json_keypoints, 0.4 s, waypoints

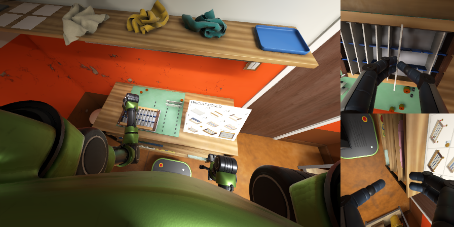R 186 -222 971, 38 0 -93, 93 -1 38, 45, tips 0 -32 130, 12 31 130, -12 30 130. L 471 384 908, 1 -9 -100, 0 100 -9, 0, tips 0 8 145, 12 -7 147, -12 -7 146. Base. Camera 94 12 1754, 45 8 -89, 18 -98 0
{"right": {"points": [140.9, -221.8, 1082.5, 156.2, -222.1, 959.1, 216.5, -222.5, 983.8], "thumb": [0.0, -31.9, 129.7], "index": [11.5, 30.6, 130.3], "middle": [-11.5, 30.2, 130.3]}, "left": {"points": [470.4, 395.1, 1027.6, 471.1, 394.1, 907.2, 471.0, 374.2, 909.0], "thumb": [0.0, 8.1, 144.6], "index": [11.5, -6.8, 147.0], "middle": [-11.5, -7.2, 146.3]}, "base": [0.0, 0.0, 0.000]}

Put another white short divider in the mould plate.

{"right": {"points": [140.9, -222.2, 1082.4, 156.2, -222.4, 959.0, 216.5, -222.8, 983.7], "thumb": [0.0, -31.9, 128.9], "index": [11.5, 30.4, 130.2], "middle": [-11.5, 30.2, 130.2]}, "left": {"points": [470.4, 395.0, 1024.2, 470.7, 395.1, 903.7, 470.8, 375.2, 905.4], "thumb": [0.0, -1.3, 140.7], "index": [11.5, 2.0, 143.5], "middle": [-11.5, 0.4, 143.0]}, "base": [0.0, -0.1, 0.000]}
